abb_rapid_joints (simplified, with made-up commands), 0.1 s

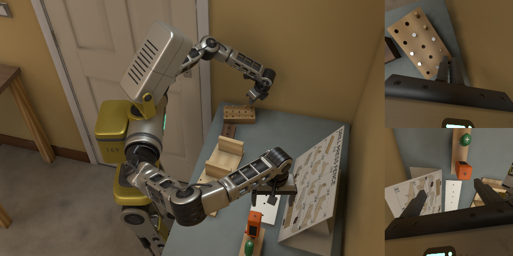R joints 129 48 -123 91 -65 88 125, 470 -280 317, 0 0 -100, -100 0 0, 104. L joints 93 48 -122 67 -87 82 152, 464 442 84, -25 28 -93, 72 69 1, 6. Torso joints 471. Base. Camera 302 -1019 1445, -6 69 -73, 100 4 -5
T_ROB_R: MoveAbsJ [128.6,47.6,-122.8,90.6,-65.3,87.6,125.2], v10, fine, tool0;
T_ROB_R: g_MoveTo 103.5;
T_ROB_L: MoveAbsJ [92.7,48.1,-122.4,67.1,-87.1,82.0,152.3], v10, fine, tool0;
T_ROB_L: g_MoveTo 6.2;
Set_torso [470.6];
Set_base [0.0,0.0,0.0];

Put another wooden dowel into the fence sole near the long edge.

T_ROB_L: MoveAbsJ [96.4,49.7,-121.9,69.7,-87.1,85.7,152.5], v200, fine, tool0;
T_ROB_L: g_MoveTo 0.0;
